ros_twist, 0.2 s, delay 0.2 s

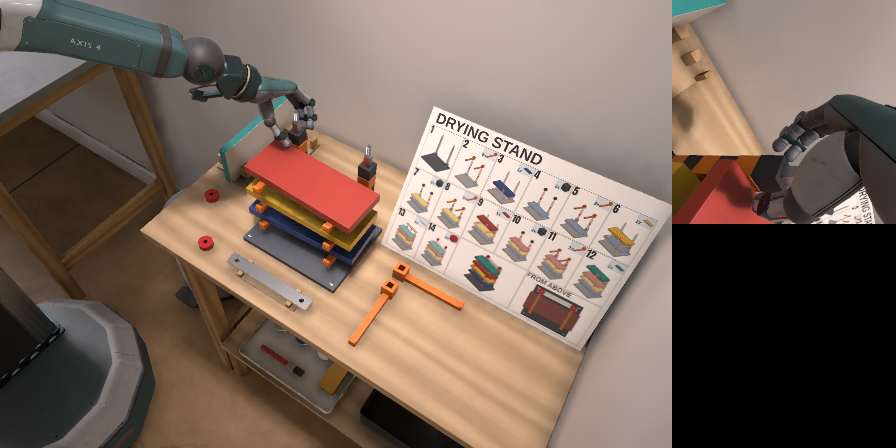R 505 612 199, 49 0 -87, 4 100 2, 45, tips 15 17 124, 24 77 126, 6 77 125. Base. Camera 994 40 874, -35 50 -79, 82 57 1

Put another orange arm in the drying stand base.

twist: {linear: {x: -0.051, y: -0.008, z: 0.077}, angular: {x: 0.00, y: 0.00, z: 0.04}}
gripper: {position: 0.045}
thumb: {thumb_x: 0.000, thumb_y: 0.000, thumb_z: 0.000}
index: {index_x: 0.000, index_y: 0.000, index_z: 0.000}
middle: {middle_x: 0.000, middle_y: 0.000, middle_z: 0.000}
cmd_vel: {linear: {x: 0.000, y: 0.000}, angular: {z: 0.00}}
